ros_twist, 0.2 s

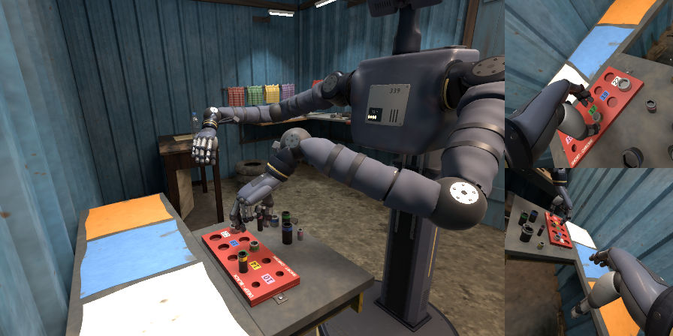R 527 -407 952, 20 28 -94, 53 77 34, 96, tips 15 -12 123, 21 106 124, 4 106 125, -13 107 122, -28 104 102. L 567 -18 883, 0 0 -100, -94 34 0, 43, tips 15 -18 124, 24 -76 126, 7 -76 126, -10 -40 66, -22 -39 59. Base. Camera 850 501 1207, -46 -84 -29, -87 50 -5

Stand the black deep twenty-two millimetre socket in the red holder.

right_twist: {linear: {x: 0.000, y: 0.000, z: 0.000}, angular: {x: 0.00, y: 0.00, z: 0.00}}
right_gripper: {position: 0.096}
right_thumb: {thumb_x: 0.000, thumb_y: 0.000, thumb_z: 0.000}
right_index: {index_x: 0.000, index_y: 0.000, index_z: 0.000}
right_middle: {middle_x: 0.000, middle_y: 0.000, middle_z: 0.000}
right_ring: {ring_x: 0.000, ring_y: 0.000, ring_z: 0.000}
right_little: {little_x: 0.000, little_y: 0.000, little_z: 0.000}
left_twist: {linear: {x: -0.113, y: -0.134, z: 0.014}, angular: {x: 0.00, y: 0.00, z: 0.00}}
left_gripper: {position: 0.045}
left_thumb: {thumb_x: 0.000, thumb_y: 0.000, thumb_z: 0.000}
left_index: {index_x: 0.000, index_y: 0.000, index_z: 0.000}
left_middle: {middle_x: 0.000, middle_y: 0.000, middle_z: 0.000}
left_ring: {ring_x: 0.000, ring_y: 0.000, ring_z: 0.000}
left_little: {little_x: 0.000, little_y: 0.000, little_z: 0.000}
cmd_vel: {linear: {x: 0.000, y: 0.000}, angular: {z: 0.00}}
